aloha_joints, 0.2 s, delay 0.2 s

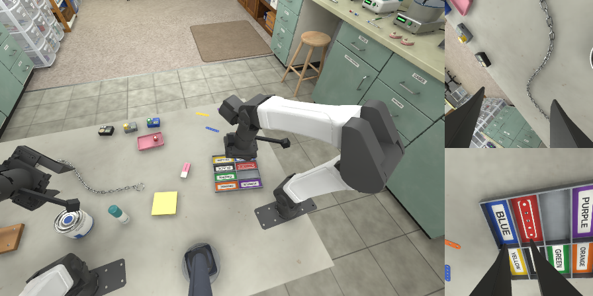R joints 23 -20 133 55 89 -52, 258 -249 64, 17 10 -98, -96 26 -14, 25. L joints -14 -37 134 42 76 32, 306 294 147, 68 -8 -73, -45 74 -50, 75. Camera -90 -26 638, 57 -21 -80, -34 -94 0
[-0.237, -0.653, 2.339, 0.727, 1.330, 0.561, 1.00, 0.405, -0.341, 2.329, 0.956, 1.551, -0.913, 0.34]

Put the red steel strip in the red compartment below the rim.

[-0.237, -0.653, 2.339, 0.727, 1.330, 0.561, 1.00, 0.466, -0.507, 2.344, 0.872, 1.647, -0.876, 0.41]
